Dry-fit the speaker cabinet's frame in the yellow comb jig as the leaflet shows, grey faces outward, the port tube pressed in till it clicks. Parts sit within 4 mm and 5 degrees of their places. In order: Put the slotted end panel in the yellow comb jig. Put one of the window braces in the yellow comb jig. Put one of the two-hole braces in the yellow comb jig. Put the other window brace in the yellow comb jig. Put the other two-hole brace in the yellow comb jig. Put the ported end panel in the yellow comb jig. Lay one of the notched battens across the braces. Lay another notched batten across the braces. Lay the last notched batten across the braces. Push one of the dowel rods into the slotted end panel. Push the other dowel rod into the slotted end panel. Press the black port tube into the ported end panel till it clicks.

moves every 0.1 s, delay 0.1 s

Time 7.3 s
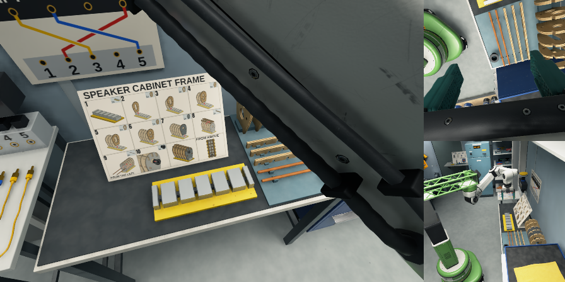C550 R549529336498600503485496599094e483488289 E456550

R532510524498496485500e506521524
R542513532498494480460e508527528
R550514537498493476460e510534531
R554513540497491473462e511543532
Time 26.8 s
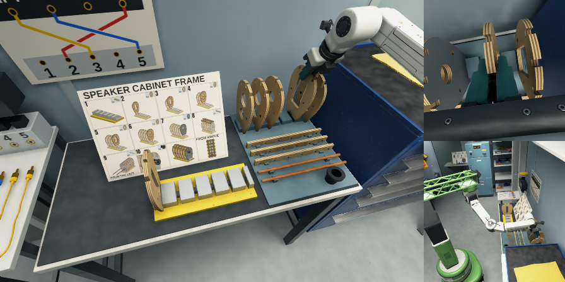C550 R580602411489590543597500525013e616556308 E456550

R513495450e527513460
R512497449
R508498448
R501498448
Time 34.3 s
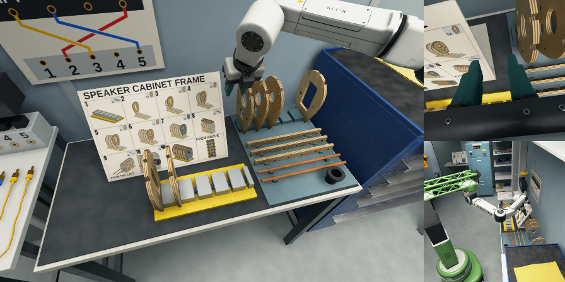C550 R518596381490592539597500525036e598541325 E456550

R529501529
R522500521500500500500
R514500513
R506500506
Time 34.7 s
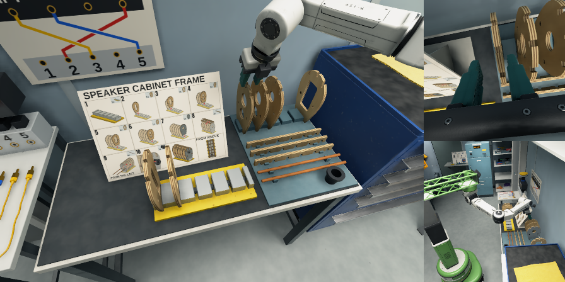C550 R528596392490592538597500525036e602541323 E456550

R502500502
hold
hold
R499504501
R499510503
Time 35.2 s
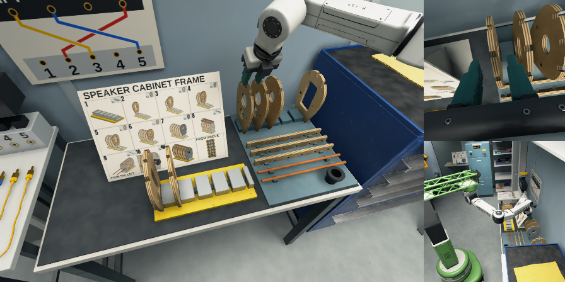C550 R529596393490592538597500525036e603541322 E456550

R498517506
R497521508
R497524509
R498523509500500500464
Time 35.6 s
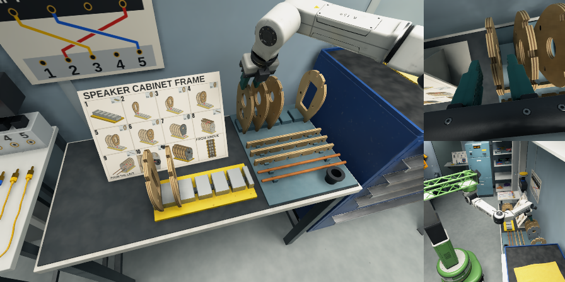C550 R529603396490592538597500525036e600545323 E456550

R498518507
R498512505
R499506503
hold
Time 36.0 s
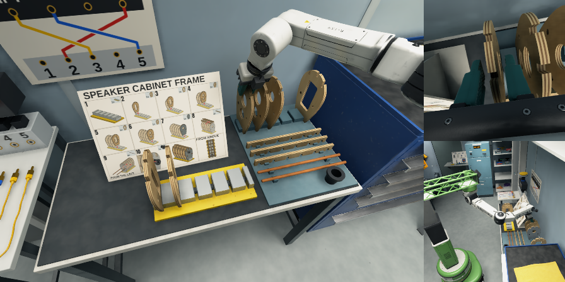C550 R528611399490592538597500525026e597549324 E456550

hold
hold
R500492499
R501484499e503494500
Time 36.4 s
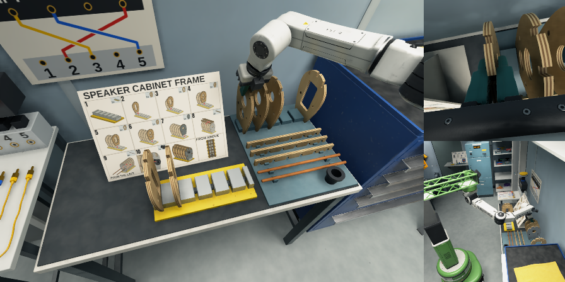C550 R527611399490592538597500525013e597549324 E456550

R502474495e506491499
R503470487
R507476471
R511488455
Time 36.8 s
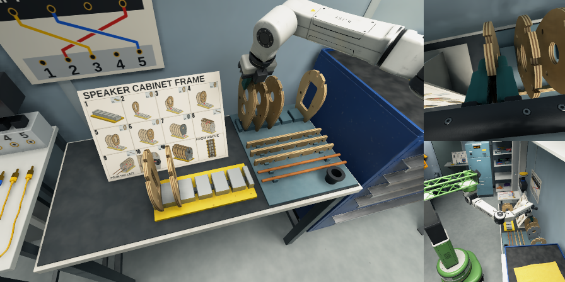C550 R528602397490592538597500525013e600545323 E456550

R513496448
R512497447
R507498446
R500499445
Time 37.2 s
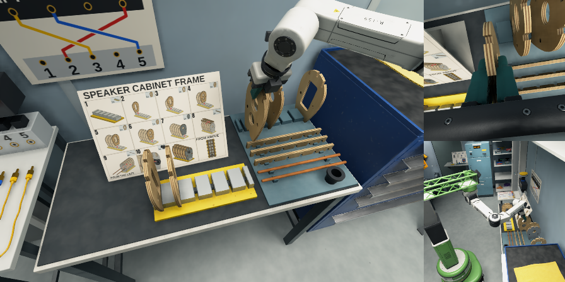C550 R533598376490592539597500525013e613544315 E456550

R486500449
R472501455
R461502462
R455502467
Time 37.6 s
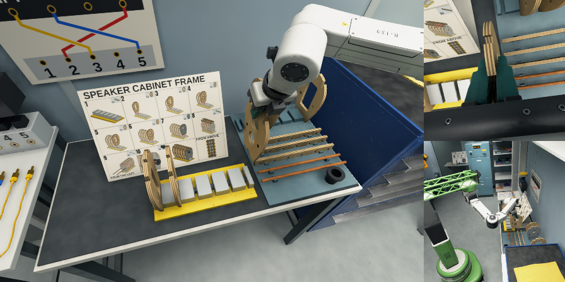C550 R529598355490592538597500525013e615544313 E456550

R452502470
R452501471
R453501471
R453502471
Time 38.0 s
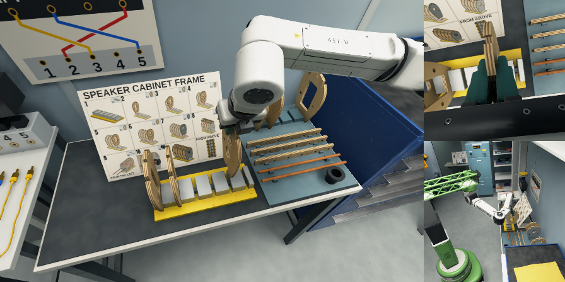C550 R509599341490592538597500525013e598547324 E456550

R456502472499500500500
R460501475
R470500482
R481500489
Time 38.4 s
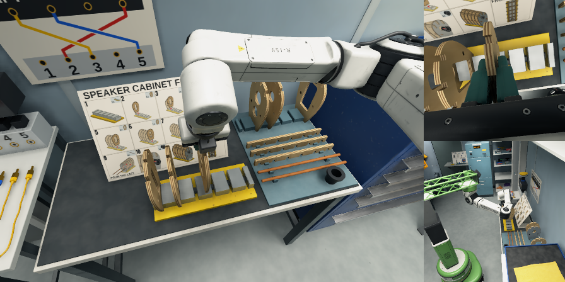C550 R490600329490592538597500525013e575549332 E456550

R492500495
hold
hold
hold
hold
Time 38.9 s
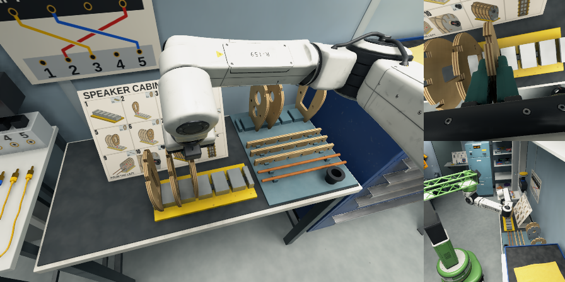C550 R485600326490592538597500525013e569550333 E456550

hold
R500499499
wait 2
R501500500
hold
R501501500
R501504501
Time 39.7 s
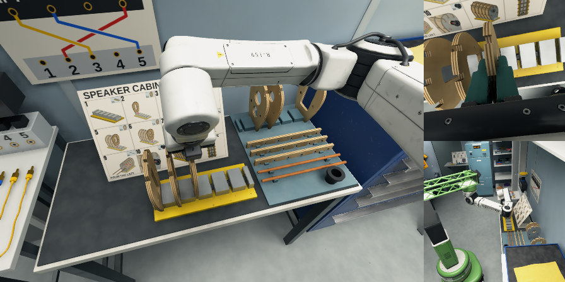C550 R486601326490592538597500525013e569550333 E456550

R501508501
R500510501
R500512500
R500514500
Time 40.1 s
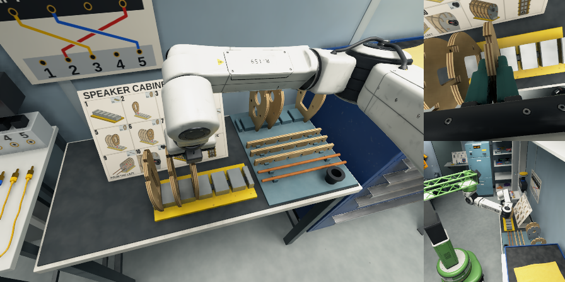C550 R486604327490592538597500525013e570552333 E456550

R500513500
R500511500
R501507500
R501503500
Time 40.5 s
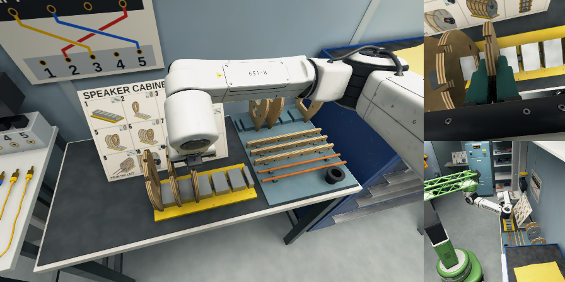C550 R486610327490592538597500525013e570555332 E456550

hold
hold
R500501500500500500523
hold
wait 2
